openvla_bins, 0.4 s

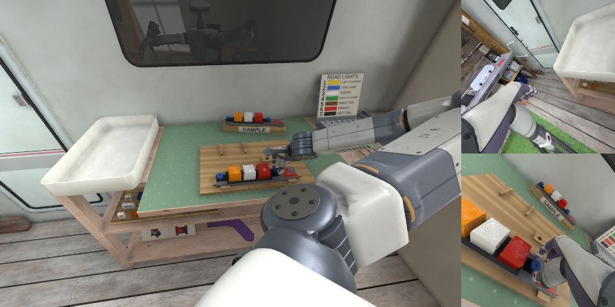R 187 64 716, 0 77 64, -13 -63 77, 8, tips 10 31 124, 19 63 125, 7 45 70, -10 41 62, -21 41 56. L -493 98 348, 0 78 63, 86 32 -40, 96, tips 15 12 123, 21 -106 124, 4 -106 125, -13 -107 122, -28 -104 102. Base. Head -59 39. Camera 552, 0 -78 -63

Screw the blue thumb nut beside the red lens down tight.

128 128 128 128 128 128 30 128 118 130 126 138 130 128 128 128 128 128 128 128 128 128 128 128 128 128 128 128 255 128 128 128 128 128 128 128 128 128 128 128 128 128 128 128 128 128 128 128 128
